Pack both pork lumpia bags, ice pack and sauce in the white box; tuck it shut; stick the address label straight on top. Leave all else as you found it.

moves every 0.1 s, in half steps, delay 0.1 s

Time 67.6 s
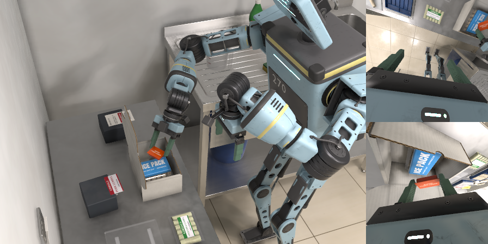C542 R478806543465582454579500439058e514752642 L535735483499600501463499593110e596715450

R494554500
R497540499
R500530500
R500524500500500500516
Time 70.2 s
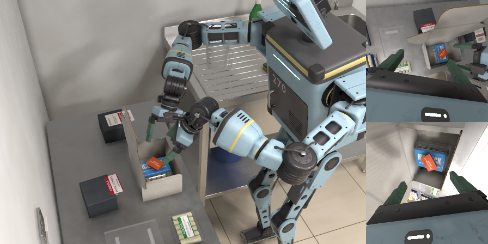C542 R480793548475587457573546551109e511736645 L485761506444582511514496599110e581732460

R483488517517450526500 L421550512497510510500
R481484518517450526500 L441538504500508504500
R479478517517452528500 L461524500501506502500
R479472517520452529500 L482510498
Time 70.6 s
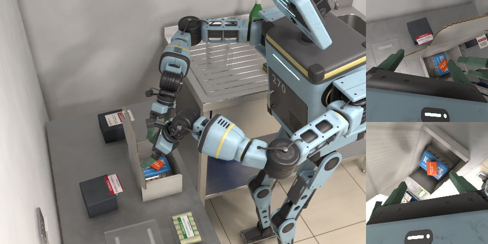C542 R476789552474587458533548581109e511731648 L469770509440579515522498598110e572738471

R474464517522454528500
R469454519526456526500 L499500498
R464446518526458528500e501454491
R460444518525458531500
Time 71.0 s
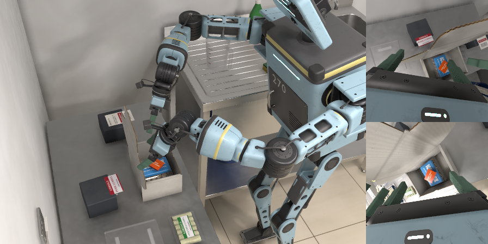C542 R469779556469588465494535593109e511723647 L468771509440578515522498598110e572738472

R457450517523458530500
R455464518520456529500
R457476517514452531500
R457488517510450530500
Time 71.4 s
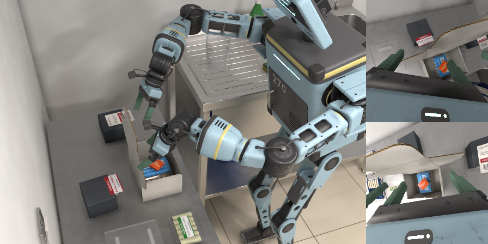C542 R460771560461585466457516589109e512719649 L468771509440578515522498598110e572738472

R458498514507452528500
R466502511503458525500
R473504508501466519500 L500500500
R485504506500480511500
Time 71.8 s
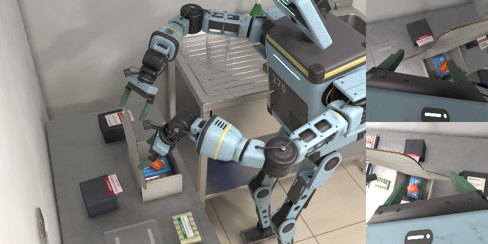C542 R453771562459580456431504572109e512721653 L468771509440578515522498598110e572738472

hold
hold
hold
R490512491 L487512499
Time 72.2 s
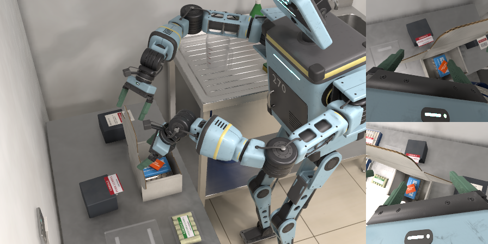C542 R452771563459579454427502568109e512723654 L468771509440578515522498598110e572738472

R478526483500498500500 L473524498499498498500
R471540477 L467536498
R471546475 L469542497
R481548480 L478548498
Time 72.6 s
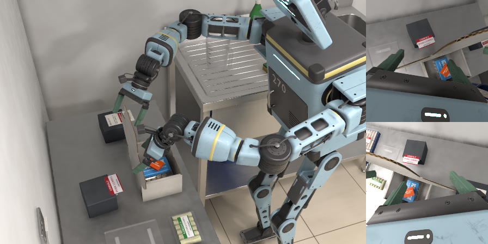C542 R447777559459579454426502568109e511726649 L463777508441579514521498598110e569739477

R491548488500500500495 L489546500501498502492
R498538501496508495500 L501530497508488499500
R503524507492516490493 L512514493517478495490
R507508517489524483500 L520500490523472493500
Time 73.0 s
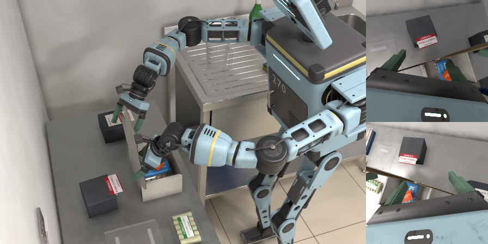C542 R445787557460579454429505570098e511731645 L461785508440579514515494599098e568744480

R513494521485530478500 L522492491526468490500e512496476
R514488518483534474500e503488523 L520488496528466489500e510494481
R513486512483536474505 L518488502528466489505
R512484508483536474500 L517486504528466489500
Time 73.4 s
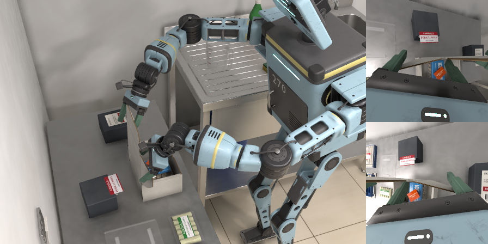C542 R448785561462580454453526584103e511730649 L466783507443580516487472595103e571744475

R516490507483534474500 L517490506528466489500
R519490503483534474500 L516490509528466489500
R520488501485536474500 L516490513527466487500
R521490498487536473500 L517492515526464485500
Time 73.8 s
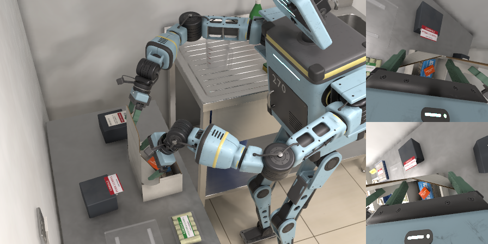C542 R451783562466581453478542588102e512730652 L469781508445582519464457583103e572745474

R522492496485536474497 L516492518525464488496
R523494493485536474500 L514494518525464488500
R524496490488534475484 L513496521523466489483e500500500
R526502485493532481500 L512502525512470493500
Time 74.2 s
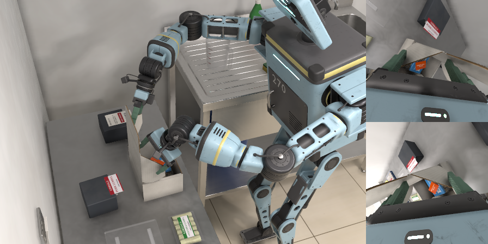C542 R457782561470583454515552584086e512729652 L473780512448583520438447558085e572746474

R528508483501526491476 L513510532498478494475
R528514484516510507500 L516516530481492495500
R530518488530494516473 L517518526467508494475
R528520493536482516500 L516518519462520491500
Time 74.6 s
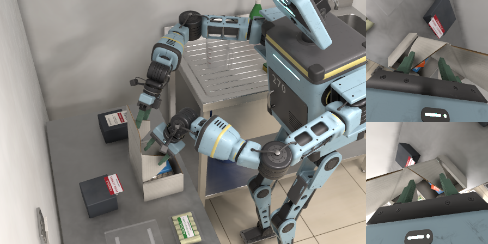C542 R462784558465586463523547585055e511727649 L475782518450586509431454557054e571745476

R523518497536474514484 L516514513464524491486
R516514502535470512500e498480468 L514512503465526494500
R512510504532470511490e500480472 L512512497463526500490
R509508505527472509500e501486480 L512512491463524504500
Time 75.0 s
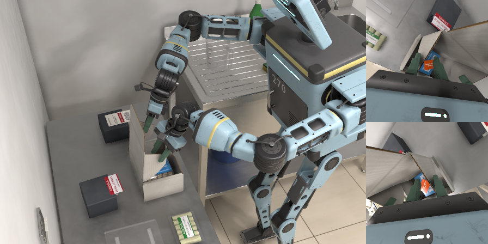C542 R466787558461590481499521598022e511722640 L479786520454588490444479580023e567742481

R506506504521476509500 L512510491464524506490
R503504503513486506500 L512510491468522506500
L509506494474518506487e502490493
L503502497484510504500
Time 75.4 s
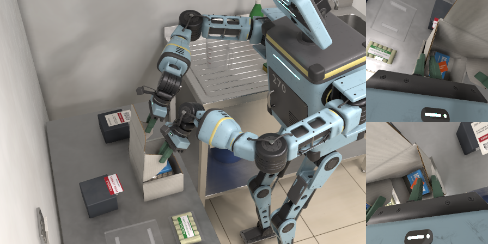C542 R467788558459590486486510599022e511721638 L481788518447582477458498591003e568740479

hold
L500500500
hold
hold
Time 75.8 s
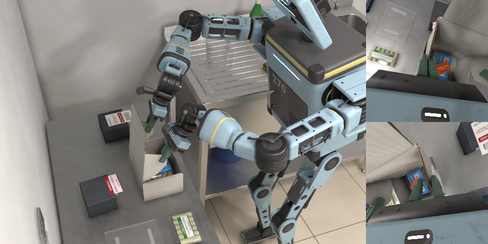C542 R467788558460590485487510599022e511721638 L481788518446581477460499591002e568740479

hold
R503506503498500501500 L503502503494500507500
R509510505497500503500 L509508505493500514500
R515516505496500506500 L513514506490500519500
R517518504497500508500 L515516505489500522500
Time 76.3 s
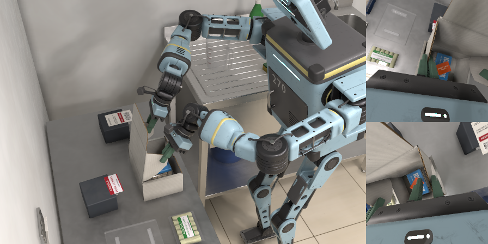C542 R468789559458589484487511598022e511722640 L482789518441576474459499591002e569742477

R519522505497500508500 L516520507490500523500
R517524506497500508500 L516524507489502526500
R517524506498500507500 L515526505490502528500e509526496
R515524505498500507500 L515528505490502528500e508526499
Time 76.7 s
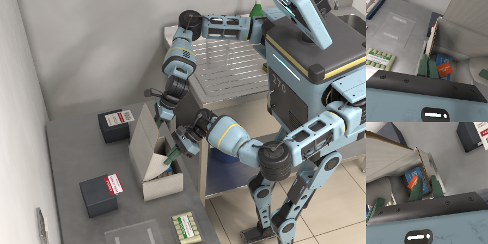C542 R472794560453587482486512598022e511724642 L485793519429563470459498591002e572746475

R512524504497500508500 L511526506489502526500
R510524503497500508500 L510524504490500523500
R508520503498500505500 L506520504492500518500
R508512503498500505507 L503516503494500513500
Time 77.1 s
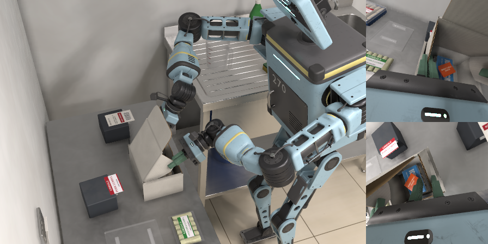C542 R475799561448583481485513598022e511727644 L488798520416543466461495592002e574754476

R514494503 L503510503496500506500
R522472506500502500524
R533446513496508495500
R545432516493518492500
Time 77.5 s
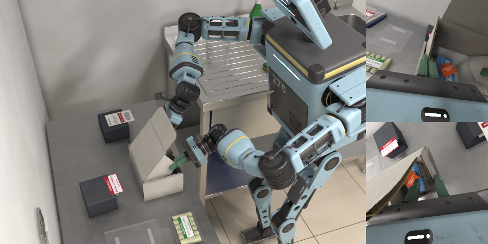C542 R479796562446582481486514598050e511725646 L489800520414539466461495592002e574756476

R552428516489534487500
R550430512486544482500e503464501
R542432507484548481500e502464495
R534434504484550481530e503470492
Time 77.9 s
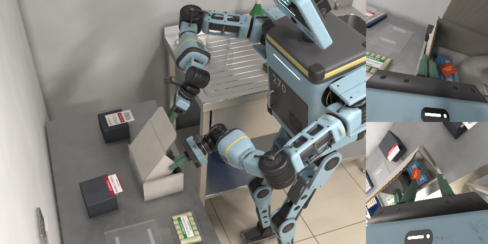C542 R488782565450585485509522597050e512719648 L489800520414539465461495592002e574756476

R519438494484550481500e502476484
R500442485482550481500e502478478
R478452472481550480500
R459450460482550481500
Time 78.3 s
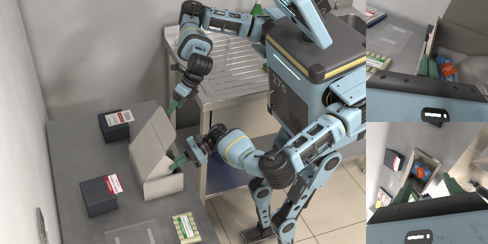C542 R493769564458590491548530583080e512714645 L489800520414539466461495592002e574756476

R445452453482550481500
R439454449482550481500
R439458449484548481500
R440468453485544484500
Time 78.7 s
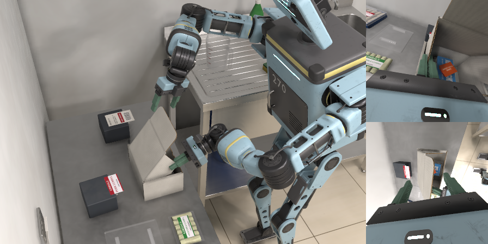C542 R482758554469595493579530554080e512712633 L489800520414539465461495592002e574756476

R447498463489530489500
R456528476493516494500
R469538487496508500500
R480532493
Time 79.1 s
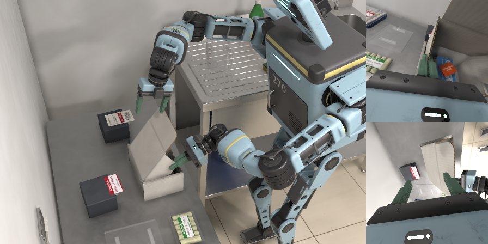C542 R471757546476597492592525531080e513713621 L489800520414539465461495592002e574756476

R488520498
hold
hold
hold
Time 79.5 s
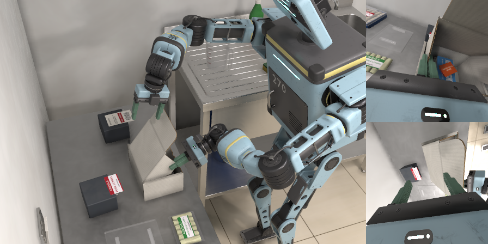C542 R468762545475597491592526529080e513716619 L489800520414539465461495592002e574756476

R512510504
R526520507502500499500
R534530510
R535538512
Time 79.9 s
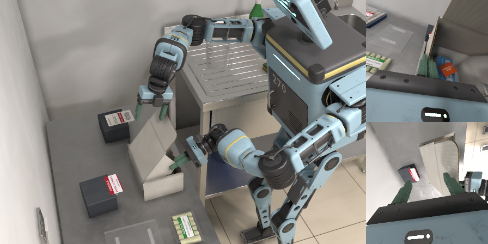C542 R473765546475597492592526529080e512717623 L489800520414539465461495592002e574756476

R530548512501500497500
R523558508502500495493
R516562507503500492500
R510564504503500490492
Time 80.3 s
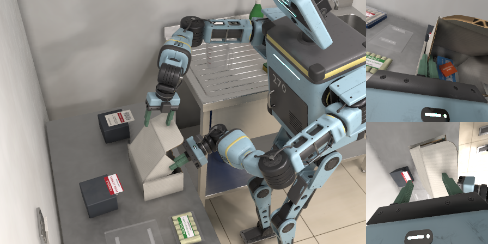C542 R478776548479598493593522530072e511722625 L489800520414538465461495592002e574756477

R501560502504500488500
R488552498506500487500
R483552494504500490497
R483534494503500492500 L497500499
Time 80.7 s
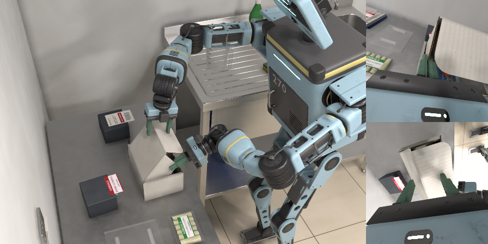C542 R478785548488599496594513530062e512726623 L489800520414538465461496592002e574756477

R488518496
hold
hold
L500500500502500499513
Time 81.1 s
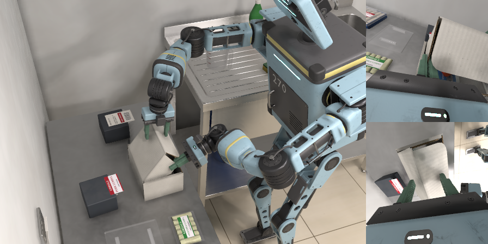C542 R476787548491600497595510531063e512729619 L489800520414538465461496592002e574756477

R496508500 L503498501
L514488509
R496508500499500503488 L531480513501500497500
R496516500495500515500 L552468512e506484483
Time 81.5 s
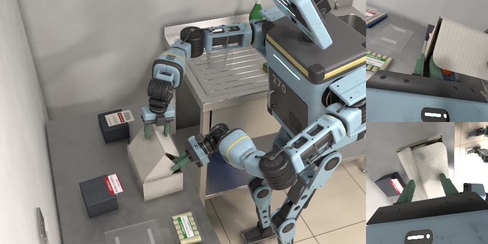C542 R476787548491600497595510531056e512729619 L493799522414539466461496592015e575756475

R496522501491500527492 L567456501e512478470
R499528503490502534500 L568442475502498499500e528470450
R501538504489502537500 L559442449504500494540e543462434
R503528503487500537500 L539462424506500483540e553454427
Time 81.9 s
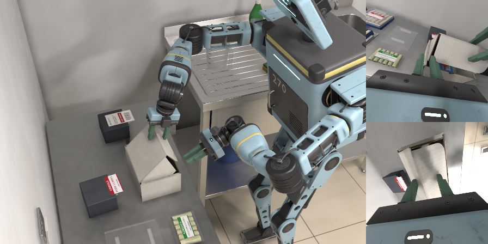C542 R477791548469594490590533529048e511729628 L507787517415541466461495592025e581749465

R510534504489500537500 L522484414510500470540e558454430
R513534506489500537500 L510494416510500466540e556454441
R513538506488500535500 L505500421511500463540e551458454
R510534504489500532500 L503500421512500465540e545460463
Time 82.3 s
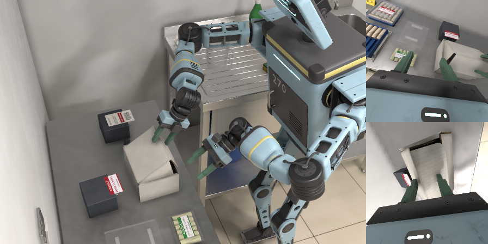C542 R480797549448584483580555526048e511732632 L510785501426560470461497592075e590742454

R510532503492500524519 L503502421514500464528e541464469
R514526503500500504500 L504502423513502463500e534468476
R517518506505500485525e499496496 L504498428512502465500e526472483
R523522508508500476500 L505500442510500472500e517480489
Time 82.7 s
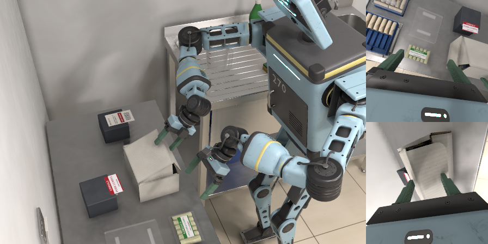C542 R483803550440578481574563524074e511736633 L511785484444580477461499592110e599734447

R525526509509500473500 L503500458507500480500
R523532508508500477500 L503500480
R517534506506500483500 L502500493501500497500
R512532504504500488500
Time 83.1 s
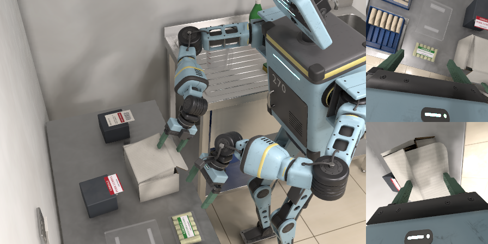C542 R488809552454588485583548528079e511736633 L511785477454587481462500592110e601731446

R507526502503500492500
R505524502502500495500
R504520500
R503516501
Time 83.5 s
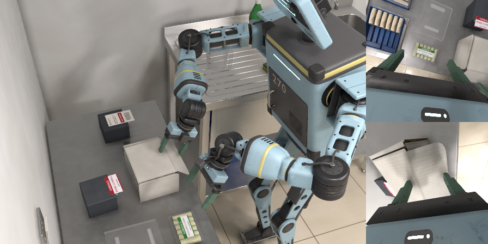C542 R489813552458590487585544528080e511739632 L511784477454587481461499592110e601731446

R503516501502500495500
R503514501502500495500
hold
hold
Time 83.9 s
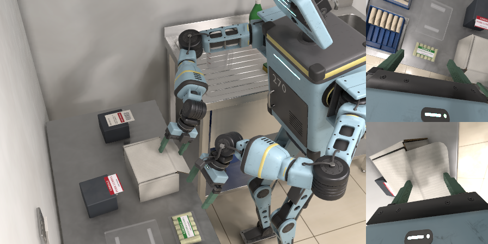C542 R489814552457590487585545528080e511739632 L511785477454587481461499592110e601731446

hold
L497498499
hold
L497500499
L497500499
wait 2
R503496501
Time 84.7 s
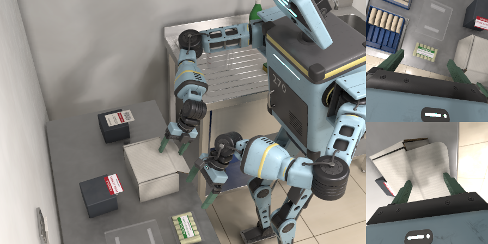C542 R489814552457589487585545528080e511739632 L511785477454587481461499592110e601731446

R503478501
R501456502
R501440502
R508438503499500503500
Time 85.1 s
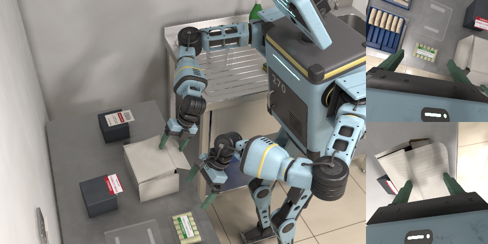C542 R490805552459590487586543528079e511735633 L511784477454587481461499592110e601731446

R516438507497498508500
R531440513493496516500e498464522
R543442517494494522500
R541456516495494519500
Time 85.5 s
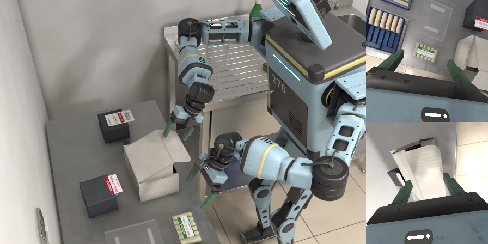C542 R495794554452586483581551528079e510729637 L511785477454587481461499592110e601731446

R530470510495496515500
R513488506
hold
R499500498
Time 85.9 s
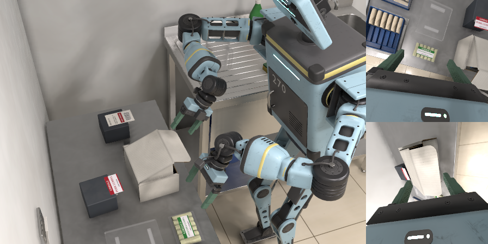C542 R500788556445581479576559529079e510726640 L511785477454587481461499592110e601731446

hold
hold
hold
R497520503500504511500
R491536506497508520500
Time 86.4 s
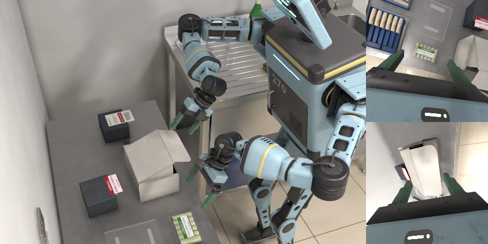C542 R500788556445581480576559529079e510726639 L511785477454587481461499592110e601731446

R486544501497508525500
R478542498497506525500
R474540493497504519500
R468530489494502513500 L499502503498500501460
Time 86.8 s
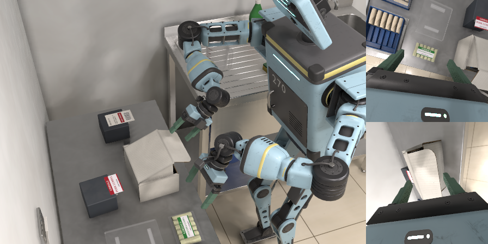C542 R496797556430569482565572524079e510734634 L511785477454587481461499592110e601731446

R470510488497500508500 L500506515496500510460
R476488492498500505500 L499512535491502521460
R482470492 L500518554485502534460
R485462495501500502500 L500522571481504544460
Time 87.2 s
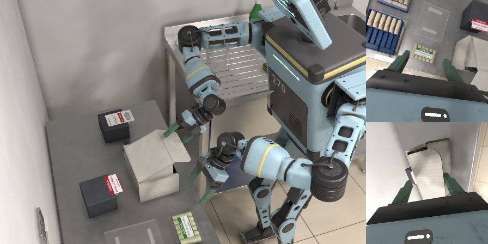C542 R490798554426564480561577522079e510734634 L511786482445580477462500592070e600735446

R485454495501500502500e499466503 L499522580481504550471e475554523
R483448494499500503500 L497518581481504550500e466560533
R480444493498500505500 L495516579482504546500e459562542
R478446494498500505500 L490518579485504538500e453562551
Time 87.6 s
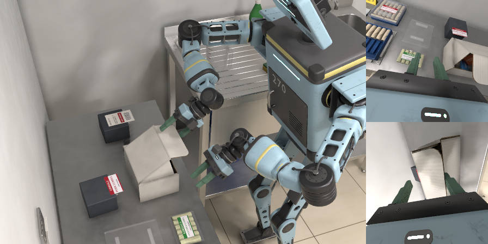C542 R487789553425563480559578521079e510729634 L511790497422556470464500593034e596744450

R476446492498500505500 L479516573490502528500e453548555
R475448491498500507500 L472514565493502516500e453536555
R472450490497500508500 L468512560497500508500e455524554
R472458490497500508500 L466518556e459522553
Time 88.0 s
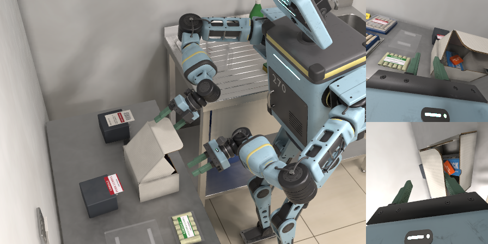C542 R482777551422559479556580520079e511722635 L507794513412535468466500594034e586754462

R475460491497500508500 L469510547e468514545
R479470491498500505500 L477510535e478510532
R487482494 L488504520
R497494497501500502500 L496502506
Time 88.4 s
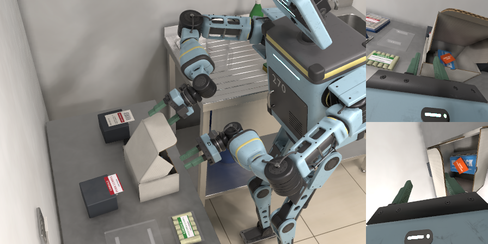C542 R476768549419555478552583518079e511719635 L501797523412534467465500594034e578758472

R500500500
hold
hold
hold
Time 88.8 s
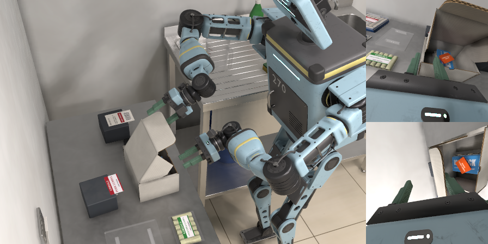C542 R476768549419554478551584519079e511719635 L500797524412534467465500594034e578759473

hold
R500502500 L502500499
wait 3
L488504496500502500496
L475508491499502498486
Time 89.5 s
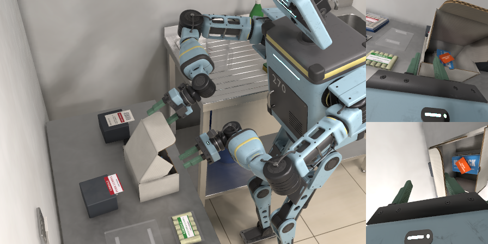C542 R476768549419554478551584519079e511719635 L499797523412534468466500594031e578759473

L466510485
L462510485499502498500
L464512486e493492505
L467512487
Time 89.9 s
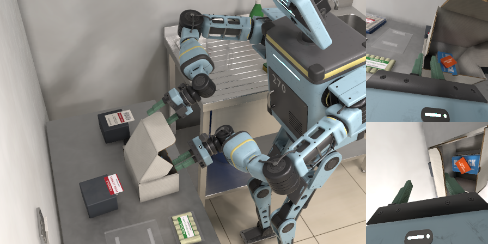C542 R476768549419554478551584519079e511719635 L491800520412535468467501594020e577758474

L472510490
L478510494
L488504496
hold
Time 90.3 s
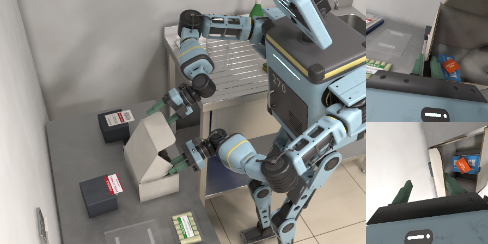C542 R476768549419554478551584519079e511719635 L487802518412536469467501594020e576758475

hold
L500500500500500500480
hold
hold
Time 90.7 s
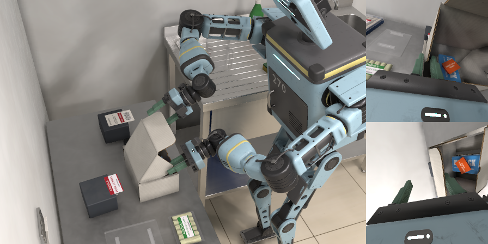C542 R476768549419554478551584519079e511719635 L487801518412535469467501594004e576758475

hold
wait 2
R515490505
R532480509
R546470512
